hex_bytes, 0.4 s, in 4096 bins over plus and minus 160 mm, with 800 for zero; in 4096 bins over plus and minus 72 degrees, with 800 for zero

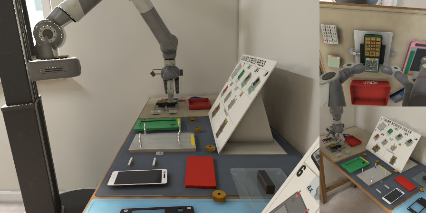R 45 281 1239, 0 100 0, 8 0 100, 38, tips 0 -32 158, 30 125 156, 0 29 160, -30 125 156. Camera 326, -2 25 97, 100 6 0

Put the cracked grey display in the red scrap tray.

8077FA871800800800BF9800800800800800800800800800800800800
